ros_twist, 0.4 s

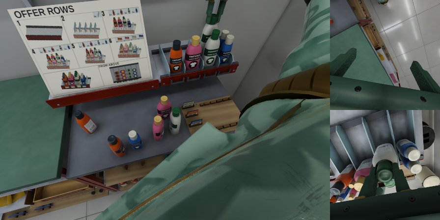R 429 -590 1172, -1 0 -100, -48 -88 1, 29. L 325 379 1350, 1 1 -100, -43 90 0, 110. Base. Head -41 56. Camera 91 -47 1455, 42 -36 -83, -66 -75 0

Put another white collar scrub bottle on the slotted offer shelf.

right_twist: {linear: {x: -0.002, y: 0.001, z: -0.076}, angular: {x: 0.01, y: -0.01, z: 0.00}}
right_gripper: {position: 0.000}
left_twist: {linear: {x: 0.000, y: 0.000, z: 0.000}, angular: {x: 0.00, y: 0.00, z: 0.00}}
left_gripper: {position: 0.110}
cmd_vel: {linear: {x: 0.000, y: 0.000}, angular: {z: 0.000}}
head: {pan: 0.00, tilt: 0.00}
